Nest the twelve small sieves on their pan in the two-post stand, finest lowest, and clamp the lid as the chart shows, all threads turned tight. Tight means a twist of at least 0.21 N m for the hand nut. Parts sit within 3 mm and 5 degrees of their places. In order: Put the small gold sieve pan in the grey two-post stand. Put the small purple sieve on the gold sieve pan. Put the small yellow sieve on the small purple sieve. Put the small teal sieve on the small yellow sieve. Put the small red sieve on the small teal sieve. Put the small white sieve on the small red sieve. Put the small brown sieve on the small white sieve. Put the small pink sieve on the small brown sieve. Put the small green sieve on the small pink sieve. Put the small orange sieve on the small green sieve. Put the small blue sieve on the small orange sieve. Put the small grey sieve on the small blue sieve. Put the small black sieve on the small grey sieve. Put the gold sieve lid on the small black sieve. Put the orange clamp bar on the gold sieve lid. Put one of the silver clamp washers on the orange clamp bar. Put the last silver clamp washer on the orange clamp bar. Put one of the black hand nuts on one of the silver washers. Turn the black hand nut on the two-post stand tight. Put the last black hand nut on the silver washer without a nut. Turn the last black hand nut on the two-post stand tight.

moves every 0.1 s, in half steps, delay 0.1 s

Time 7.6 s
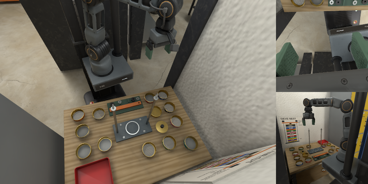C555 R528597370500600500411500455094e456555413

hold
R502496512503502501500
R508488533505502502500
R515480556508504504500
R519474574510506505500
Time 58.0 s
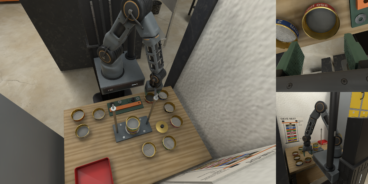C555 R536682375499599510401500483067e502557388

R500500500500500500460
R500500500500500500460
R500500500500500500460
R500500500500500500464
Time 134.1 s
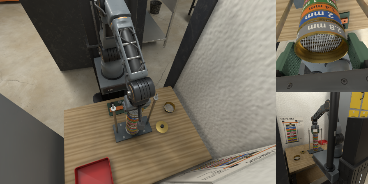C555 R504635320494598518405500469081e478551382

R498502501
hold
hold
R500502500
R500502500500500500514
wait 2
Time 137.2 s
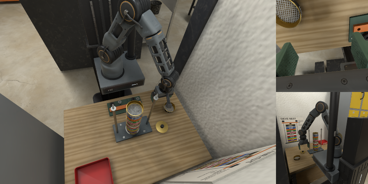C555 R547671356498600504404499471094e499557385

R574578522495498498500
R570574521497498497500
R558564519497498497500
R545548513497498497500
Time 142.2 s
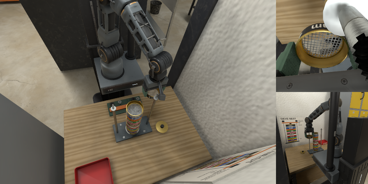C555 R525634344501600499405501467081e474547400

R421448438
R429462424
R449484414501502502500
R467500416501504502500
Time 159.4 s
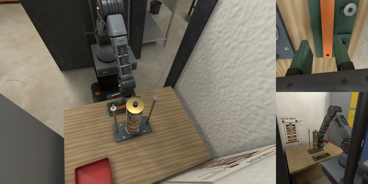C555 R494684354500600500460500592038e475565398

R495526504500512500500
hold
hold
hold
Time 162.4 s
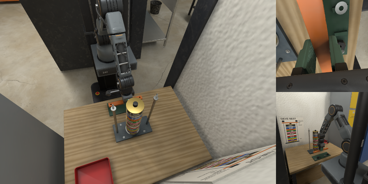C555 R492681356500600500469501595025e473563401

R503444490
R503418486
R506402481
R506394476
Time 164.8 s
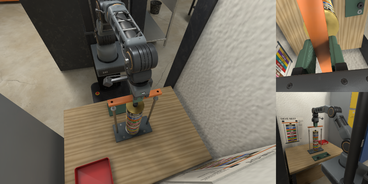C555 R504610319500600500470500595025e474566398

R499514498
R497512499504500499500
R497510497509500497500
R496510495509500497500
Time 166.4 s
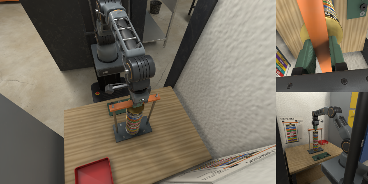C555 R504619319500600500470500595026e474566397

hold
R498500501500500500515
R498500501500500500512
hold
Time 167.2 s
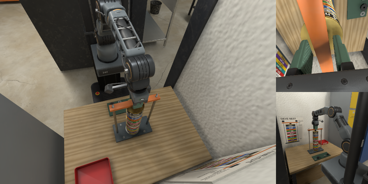C555 R504618319500600500470500595037e474566397

R499454509
R498470524500500500495
R498494552
R498516575500498500500
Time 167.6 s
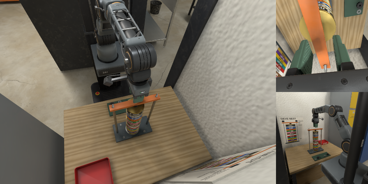C555 R504611322500600499470501595037e473564400

R502544587501496502500
R505566583501496502500
R508584572500496500500
R508594563
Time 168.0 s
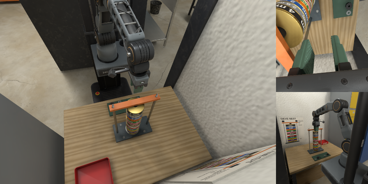C555 R505621339499600499467501594032e470555413

R511600553502498499500
R514600548502496499500
R514604548500496500500
R513604546500496500500
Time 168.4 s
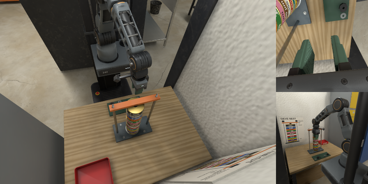C555 R507643350500600500465500594032e471554416

R513604546
R512602545500498500500
R513602546500496500500
R513602546
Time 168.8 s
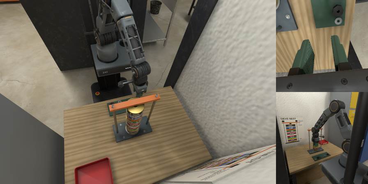C555 R510665360499600500463500593032e476557413

R513604546499496498500
R512598545
R510582539
R509560529500498500500
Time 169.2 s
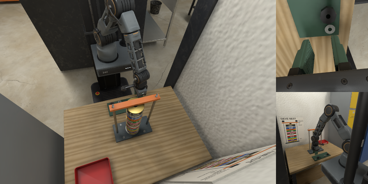C555 R513686369500600499461501592032e485564406

R504532516
hold
R500500500
hold
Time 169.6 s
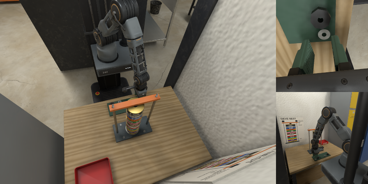C555 R514692372500600499460500592032e489568404

R500502500
R499510503
R496520506502500499500
R498532505
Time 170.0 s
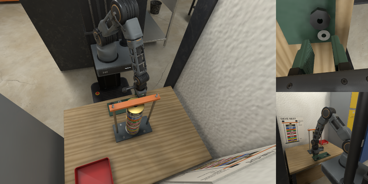C555 R514693373500600499460500592032e489568403

R498536501
R500530500
R498518501
R500508500
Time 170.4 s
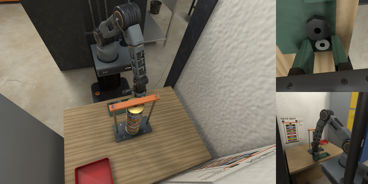C555 R514700373500600500460500592032e492573400

hold
R500500500
R498500501500500500467
hold
hold
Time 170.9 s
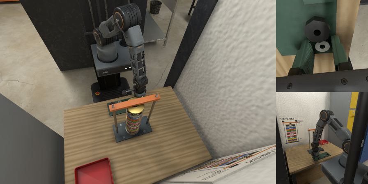C555 R514701373500600500460500592032e492573399

hold
hold
hold
R500498500
R500488500
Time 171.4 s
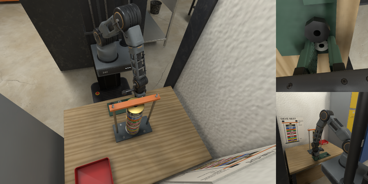C555 R513701373500600500460500592021e492573399

R500474500
R500454500
R500438500
R500430500
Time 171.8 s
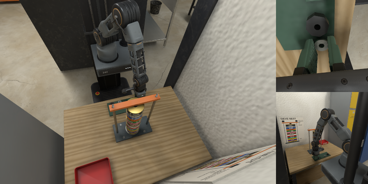C555 R513695373500600500460500592021e490570402

R500434500
R500458500
hold
hold
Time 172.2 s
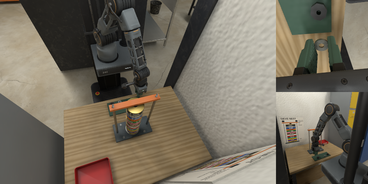C555 R513683373500600500460500592021e484562409

hold
R506474487500494500500
R513444472500486500500
R517418460500480500500
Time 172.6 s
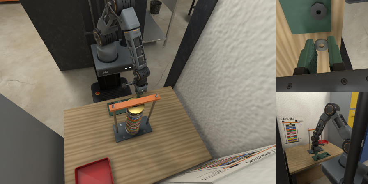C555 R514681372500600500459500591021e484562410

R519406454500476500500
R521398452500474500500
R521396452500474500500
R520398450500474500500
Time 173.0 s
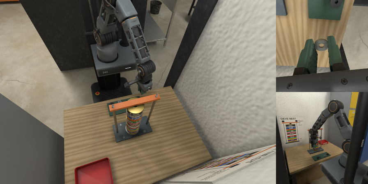C555 R517662363500600500444500583021e479557414

R520398450501474502500
R520398450499474503500
R521398452498474501500
R520398450500474500500
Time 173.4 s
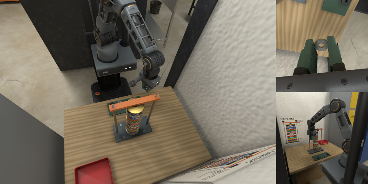C555 R521640353499600500430500571021e476556415

R519398448500474500500
R519402442500474500500
R517410436500474500500
R512428429500476500500
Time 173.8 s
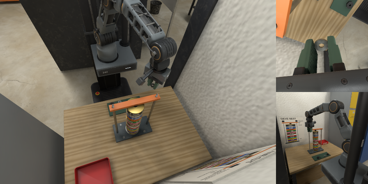C555 R525618342499600499417500556021e478558411

R510448428498480501500
R504478443498486501500
R502504465501492502500
R500512483
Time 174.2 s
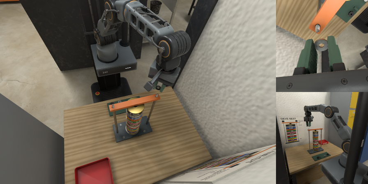C555 R527606329499600499410500544021e483567401

hold
hold
hold
R500510500499500498500
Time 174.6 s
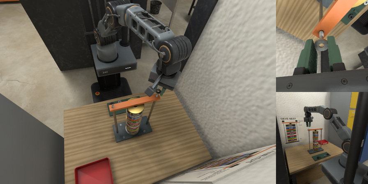C555 R527608327499600499410499543021e484569398

R502518499
R500520500
R500518500
R500518500
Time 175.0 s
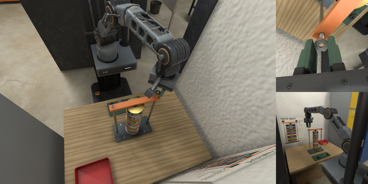C555 R527611327499600499410500543021e484569399

R500518500
R500518500
R500518500
R500516500
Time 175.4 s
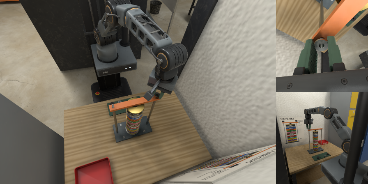C555 R527615327499600499410500543021e483568399

R500512500
R500506500
R500502500
hold
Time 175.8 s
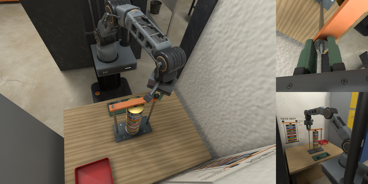C555 R527617327499600499410500543021e483568399

hold
R500500500500500500514
R500500500500500500512
hold
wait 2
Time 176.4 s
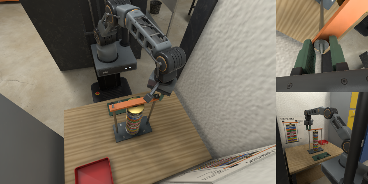C555 R527617327499600499410500543032e483568399

hold
R500488500
R500466500
R497454503
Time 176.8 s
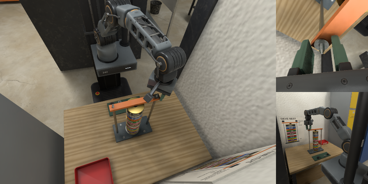C555 R527617326499600499410500543033e483568399

R490458508
R477474517
R458490531498500501500
R444516540
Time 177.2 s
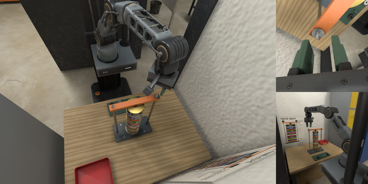C555 R525609328499600499410500543033e482566401

R442542545
R448568543
R453582541
R458588537
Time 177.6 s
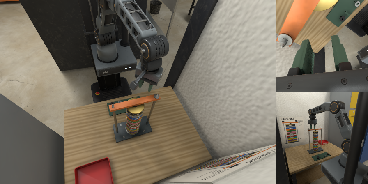C555 R514617337499600498410500543033e474557411

R459590534
R461594532
R462594531
R463594533502500499500
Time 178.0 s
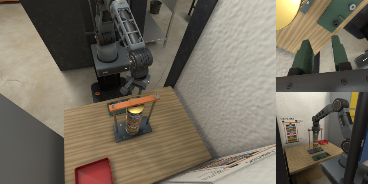C555 R505636345499600498409500542033e470554415

R461592534
R461594532
R461594532
R461594532
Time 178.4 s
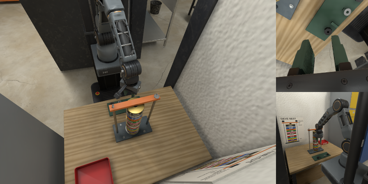C555 R497656351500600499409500542033e470555413

R459592534
R461592534
R461590532502500499500
R466580528
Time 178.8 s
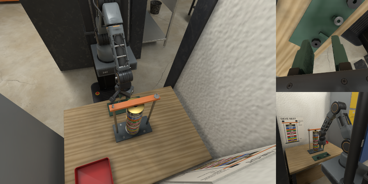C555 R489676358500600499409500542033e470559406

R472564523
R483540517
R492518507
hold
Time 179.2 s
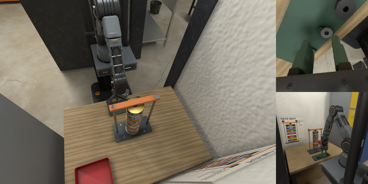C555 R483690363500600500409500542033e471564399

hold
hold
R494508500
R490518502
R490530502
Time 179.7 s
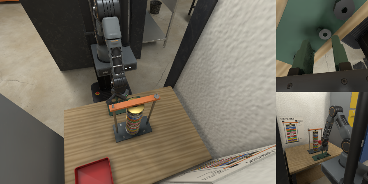C555 R483691363500600500409500542033e471565398

R496534501
R500530500
R500520500
R500510500
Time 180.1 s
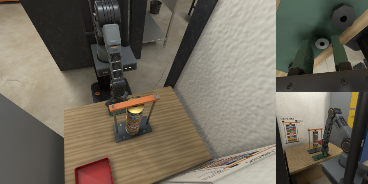C555 R481697364500600500409500542033e472569393

hold
hold
R500500500500500500467
hold
hold
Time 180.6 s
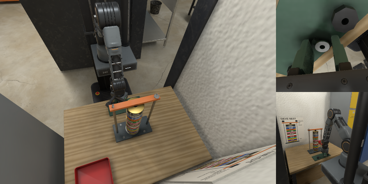C555 R481699364500600500409500542033e472570392

hold
hold
hold
R500498500
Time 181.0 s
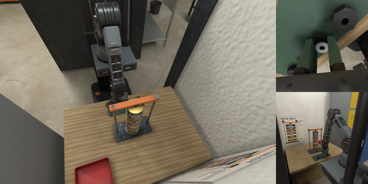C555 R481699364500600500409500542021e472570392

R500488500
R500474500
R500454500
R500438500
